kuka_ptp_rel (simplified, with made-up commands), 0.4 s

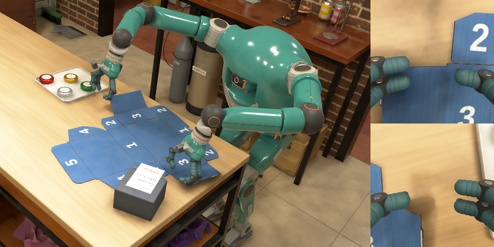R joints 118 67 -78 85 -97 81 -43, 661 -250 859, 29 -8 -95, -3 -100 7, 46, tips 0 -32 130, 12 31 131, -12 31 130. L joints 111 69 -76 84 -90 68 -51, 670 230 820, 30 -15 -94, -5 -99 14, 47, tips 0 32 129, 12 -31 131, -12 -31 131. Torso joints 331. Base. Camera 1459 979 1716, -61 -58 -54, -75 64 15

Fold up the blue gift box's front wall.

R: PTP_REL {A1 -3.53, A2 11.75, A3 1.80, A4 18.85, A5 8.29, A6 -7.26, A7 8.22}
L: PTP_REL {A1 4.47, A2 6.26, A3 1.75, A4 12.68, A5 0.63, A6 3.68, A7 17.10}
L: GRIP(67.4)
L: SET_thumb({thumb_x 0.0, thumb_y 10.0, thumb_z 14.5})
L: SET_index({index_x 0.0, index_y -11.2, index_z 15.1})
L: SET_middle({middle_x 0.0, middle_y -11.8, middle_z 15.8})
